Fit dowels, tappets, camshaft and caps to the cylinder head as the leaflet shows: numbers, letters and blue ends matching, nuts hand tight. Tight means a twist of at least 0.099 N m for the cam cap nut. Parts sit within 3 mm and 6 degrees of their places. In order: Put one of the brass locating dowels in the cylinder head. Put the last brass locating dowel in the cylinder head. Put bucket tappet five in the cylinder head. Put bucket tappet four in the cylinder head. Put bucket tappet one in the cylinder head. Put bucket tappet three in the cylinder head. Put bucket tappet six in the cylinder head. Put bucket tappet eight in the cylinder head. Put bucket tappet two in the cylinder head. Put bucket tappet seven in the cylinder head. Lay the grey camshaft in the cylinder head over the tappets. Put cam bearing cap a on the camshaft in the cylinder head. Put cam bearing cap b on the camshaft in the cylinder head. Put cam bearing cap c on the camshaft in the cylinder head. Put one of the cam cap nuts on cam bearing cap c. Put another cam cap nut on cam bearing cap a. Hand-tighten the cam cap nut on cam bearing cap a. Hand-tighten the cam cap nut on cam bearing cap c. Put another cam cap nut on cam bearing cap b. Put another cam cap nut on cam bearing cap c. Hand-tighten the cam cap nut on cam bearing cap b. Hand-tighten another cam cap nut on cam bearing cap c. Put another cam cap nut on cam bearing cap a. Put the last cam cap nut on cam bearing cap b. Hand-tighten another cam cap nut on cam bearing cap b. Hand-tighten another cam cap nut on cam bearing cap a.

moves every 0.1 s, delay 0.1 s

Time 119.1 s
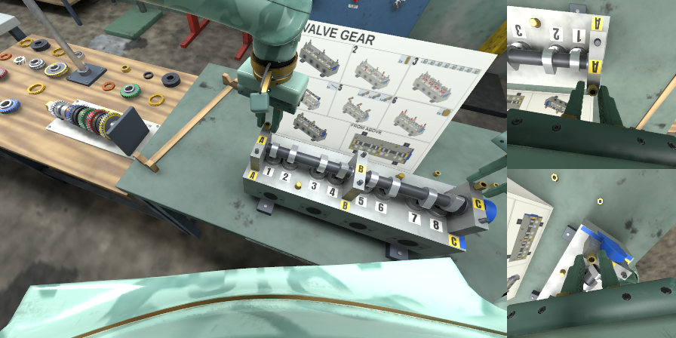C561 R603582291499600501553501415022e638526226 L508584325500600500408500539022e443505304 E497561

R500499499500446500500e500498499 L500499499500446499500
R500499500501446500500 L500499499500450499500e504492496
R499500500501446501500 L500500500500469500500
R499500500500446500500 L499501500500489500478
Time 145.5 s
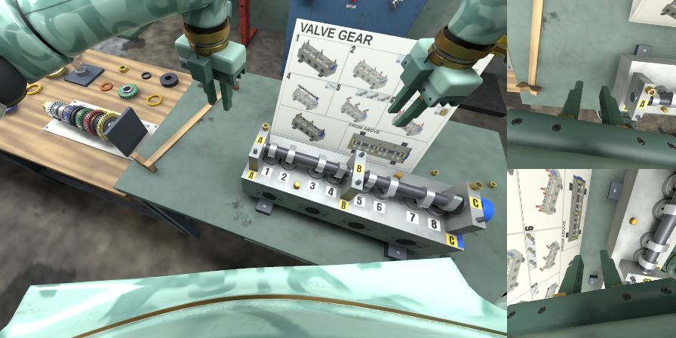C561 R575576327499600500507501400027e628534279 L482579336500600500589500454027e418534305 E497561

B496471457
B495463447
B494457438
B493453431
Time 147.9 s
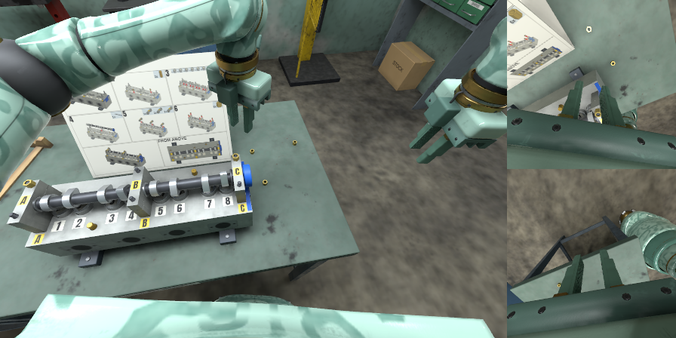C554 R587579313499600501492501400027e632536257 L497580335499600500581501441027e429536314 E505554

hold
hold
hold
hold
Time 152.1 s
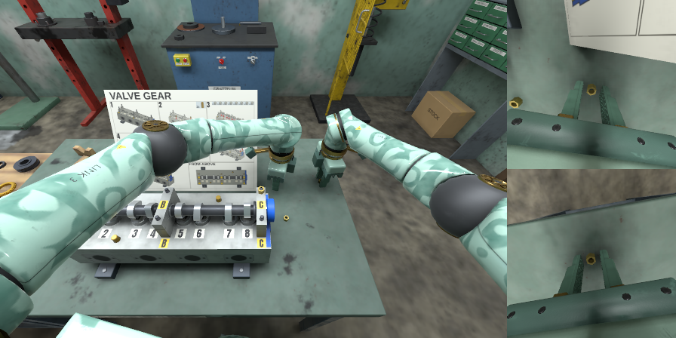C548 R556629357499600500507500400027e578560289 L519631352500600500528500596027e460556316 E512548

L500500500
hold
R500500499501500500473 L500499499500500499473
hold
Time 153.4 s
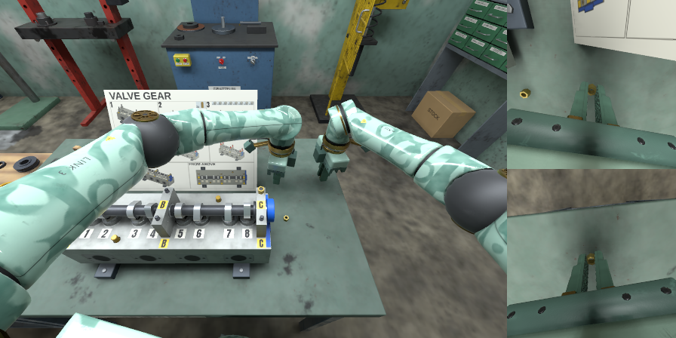C548 R554621355499600501519501402012e583556289 L518622352501600501524499597012e455550318 E512548

R483471481499456500500 L471459484499470500500
R483475482499455500500 L466463481499465500500
R484477482499455500500 L464465479499462501500
R484479482499455501500 L462468478499461501500
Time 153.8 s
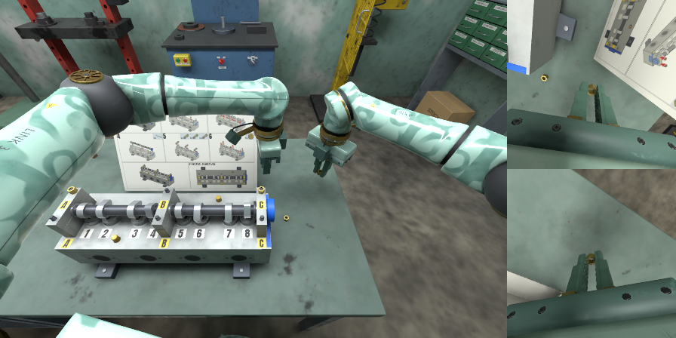C548 R547608348500600500574500433012e589547288 L507604346501600501484499599012e439536321 E512548

R483480481499456501500 L461470478498460500500
R483481481500456500500 L460472477498458500500
R484482482500456500500 L459473477499457500500
R484482482499456500500 L459475477499457501500
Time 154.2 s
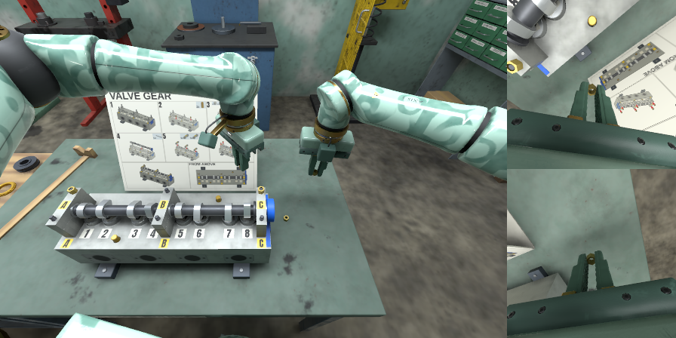C548 R540599340500600500600500493012e591539288 L490591337500600501431500573012e422522317 E512548

R483483482499456500500e498487501 L458477476499456501500
R483484482500455500500 L458480476499456500500e462474473
R484485482499455501500 L458484476499456500500
R484485481499456501500 L458488476499456500500
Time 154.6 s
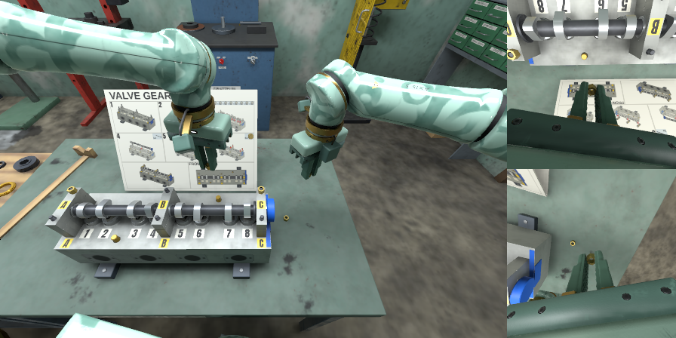C548 R533592333501600500583500556012e591533289 L473581327500600501401500517012e405511307 E512548

R484486482500456500500 L459495477499457500500
R484487482500456500500 L466507482499465501500
R483487482499456500500 L476517487499475501500
R484488482499456500500 L488514492499486501500e489511495
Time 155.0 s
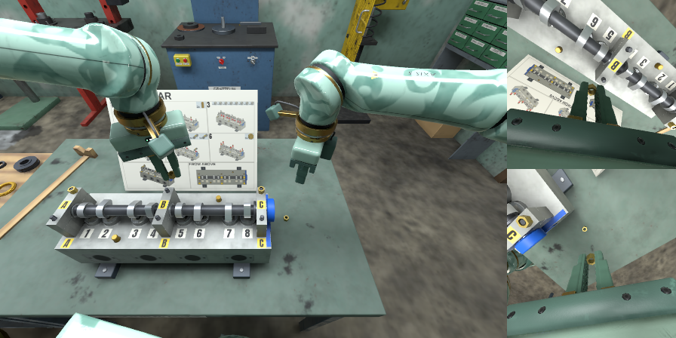C548 R527586325501600500531500595012e589526289 L456580318500600501409500459012e390508295 E512548

R484488482500456500500 L496505497500495500500
R484489482500456501500
R484490482499456501500
R484491482499456500500
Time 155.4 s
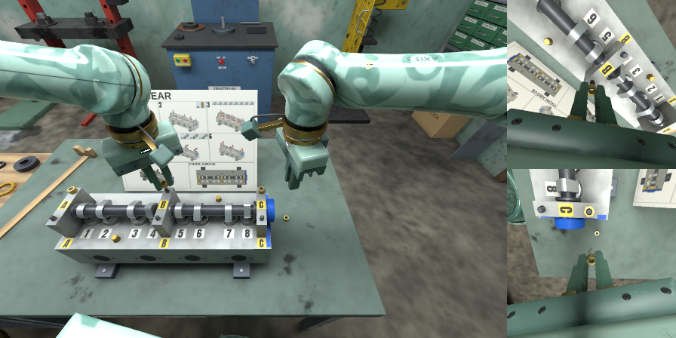C548 R519582317501600500466500594012e586520289 L453583316499600500415499448012e387511294 E512548

R484492482500455500500
R483493482500455500500e490492501
R484494482500456500500e490496502
R484497482500456500500e488495502
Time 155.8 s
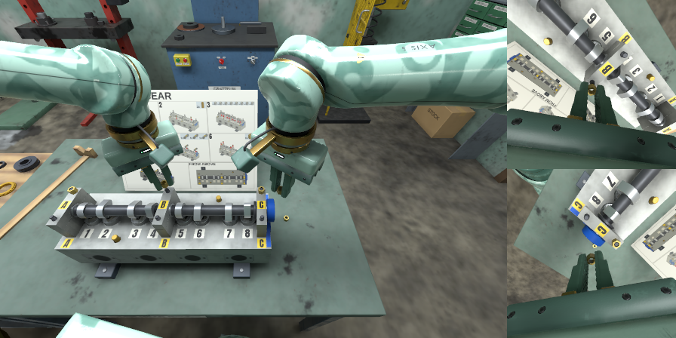C548 R513578310501600501415500553012e581515289 L453584317499600500415499448012e387511294 E512548

R484501482499457500500
R486509484499462501500
R489516487500469501500
R494513492500482500500
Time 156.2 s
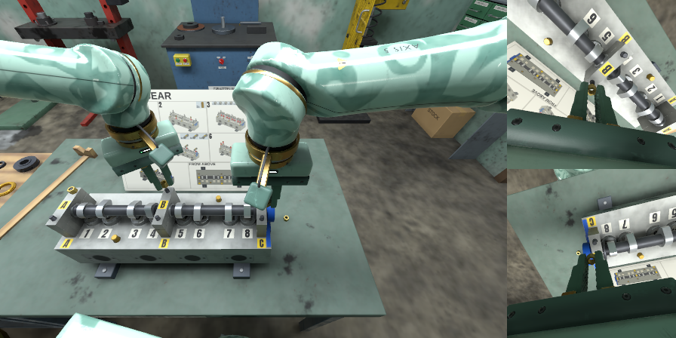C548 R506579302501600500400501493012e576514290 L453583316499600500415499448012e387511294 E512548

R498504497500494500500
hold
hold
R500501500 L499502499
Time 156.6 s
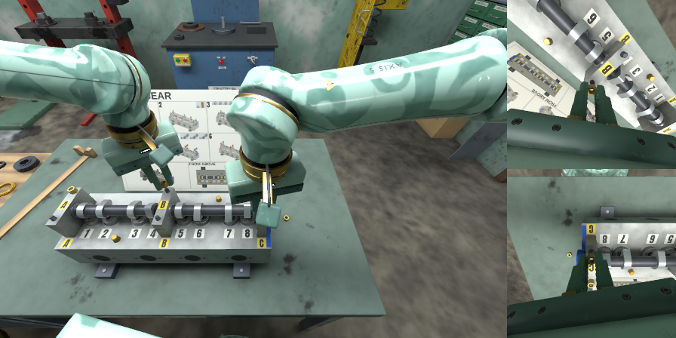C548 R504582300500600500403500477012e575515291 L453583316499600500415499448012e387511294 E512548

R500504500500501500500 L499505498499500501500
R500505499 L499507498
R501505499 L500507499
R501506499 L500506500
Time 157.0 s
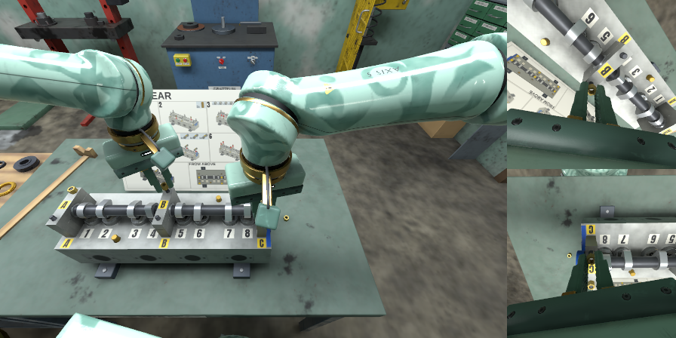C548 R504584300500600500402500478012e575516291 L453585316498600499415498448012e387512294 E512548

R500506499 L500505500
hold
hold
hold
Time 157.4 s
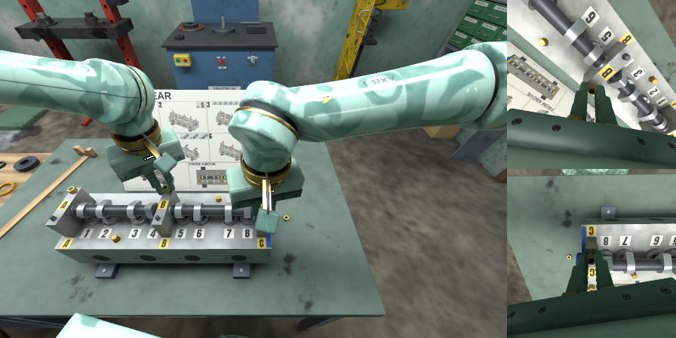C548 R504586300500600501402500478012e575517292 L453587316498600499415498448012e387513295 E512548

R500496499
R500492499
R500489499
R500486499
hold
R500497500
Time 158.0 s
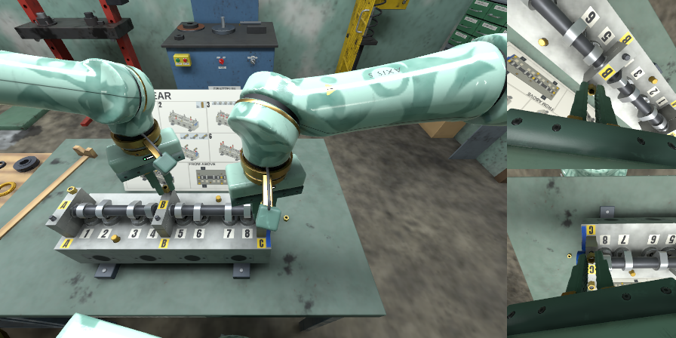C548 R504583300500600500403500478012e575515291 L453587316498600499415498448012e387513295 E512548

hold
hold
R500502500500499500500
R500504501
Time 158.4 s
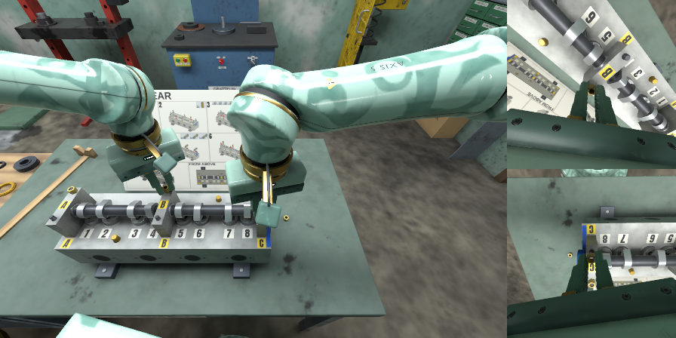C548 R504582300500600500402500478012e575515291 L453587316498600499415498448012e387513295 E512548

R500506501500500499500
R500506500
R500506500
R500506500
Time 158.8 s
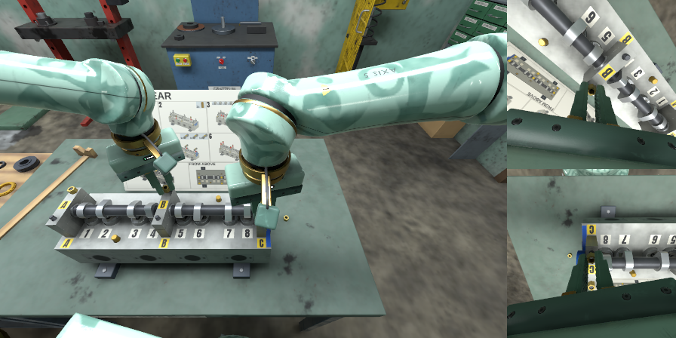C548 R504584301501600500403501477012e574516291 L453587316498600499415498448012e387513295 E512548

R500503501
hold
hold
R500503501500522500500 L500501499500522500500
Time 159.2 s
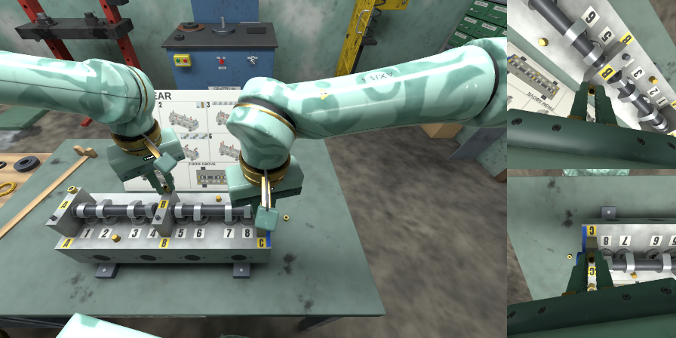C548 R504585301501600500403501477012e574517292 L453587316498600500415498448012e387513295 E512548

R500503501500545500500 L500501499499544500500
R500503501501554500500 L500501499499553500500
R500503501501554500500e504513502 L499501499499554500500
R500503501501555500500 L499500499499555501500
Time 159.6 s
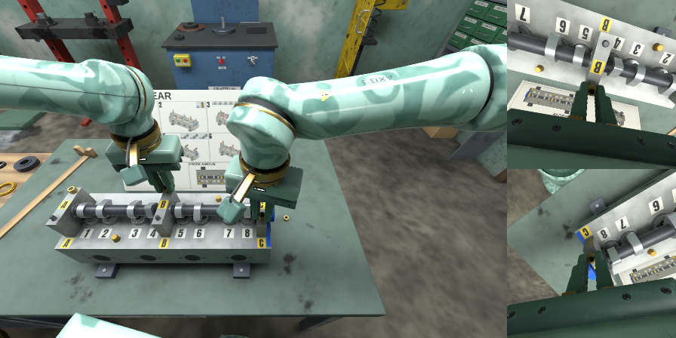C548 R504585301501600500407501538012e575519292 L453587316499600500400499506012e386516295 E512548

R500502501501555500500 L499500499499555501500
R500502501501555500500 L499500499499555501500
R500502501501555500500 L499500499499555501500
R500502501501555500500e501516502 L499500499499555501500
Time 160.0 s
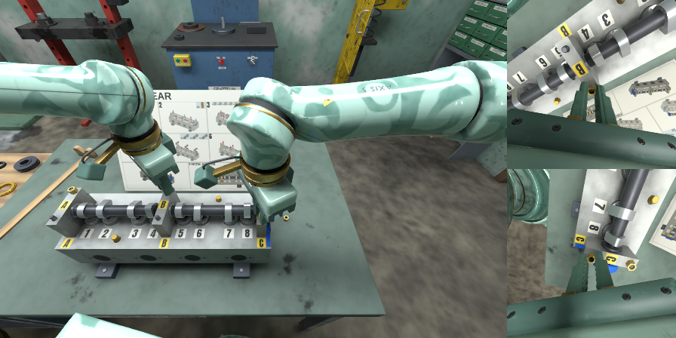C548 R504586301501600500463501593012e575523293 L453588316499600500436499576012e385521296 E512548

R500502501501555500500 L499500499499554501500
R500502501501555500500 L499500499499554501500
R500502501501555500500 L499500499499555500500
R500502501501555500500 L499500499499555500500e500504500
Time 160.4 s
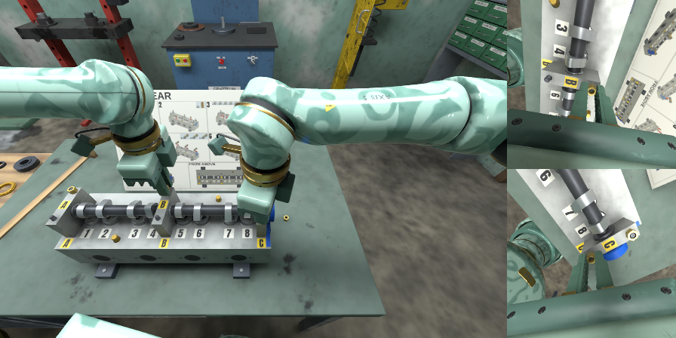C548 R504585301501600499541500591012e576529293 L453587316499600500510500599012e385524296 E512548

R500502501501555500500 L499500499499554501500
R500502501501555500500e498518501 L499500499499554501500
R500502501501555499500 L499500499499555501500
R500502501501555500500 L499500499499555500500
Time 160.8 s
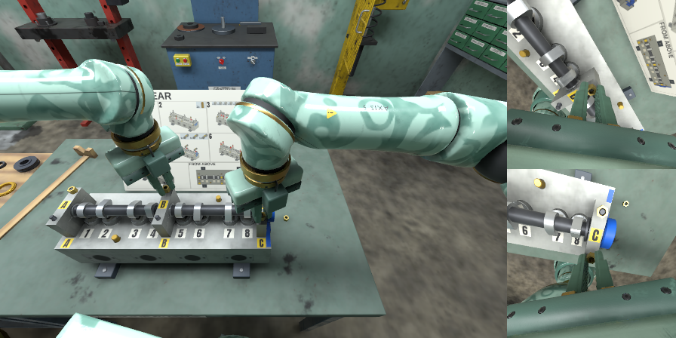C548 R504585300501600500594499533012e576535294 L453587316499600500579501562012e384527296 E512548

R500502501501555500500 L499500499499555500500
R500502501501555500500 L499500499499555501500
R500502501500555500500e497520499 L499500499499555501500
R500502501500555500500 L499500499499554500500
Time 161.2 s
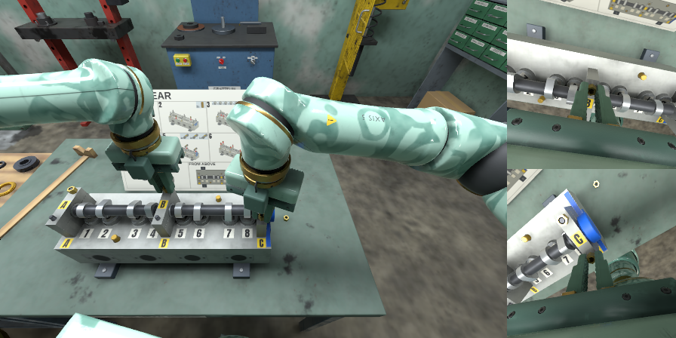C548 R504585300501600500589499455012e575541294 L453587316499600500599501486012e384531296 E512548

R500502501501555500500e498511499 L499500499499554500500
R500502501501555500500e499503499 L499500499499555501500
R500502501501555500500e500500500 L499500499499555501500
R500502501500555500500 L499500499499554500500
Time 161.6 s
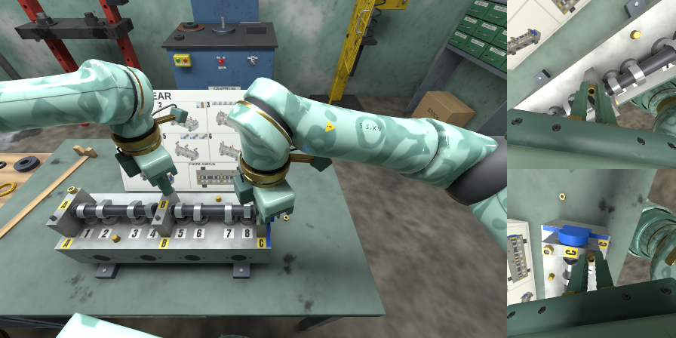C548 R504586301501600500529500404012e575546293 L453588316499600500558501419012e384534297 E512548

R500502501500552500500 L499500499499551500500
R500501501501533499500 L499500499499533500500
R500501501501512500510 L499500499500512501510
R500501501500503500500
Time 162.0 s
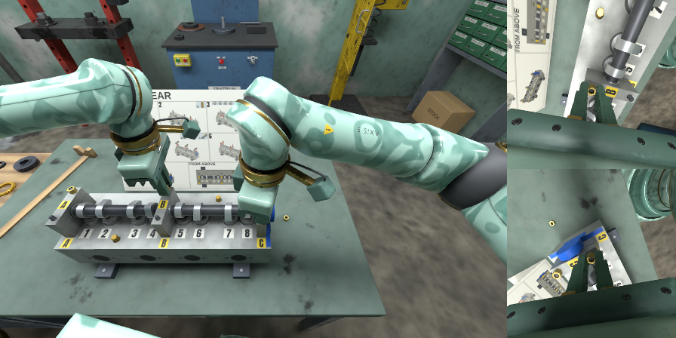C548 R504585300501600500471500404012e574548293 L453587316499600500504500400012e384537296 E512548

hold
hold
R500500499500496500500 L501499500500496500500
R500500500500477500500 L501499500500478500500
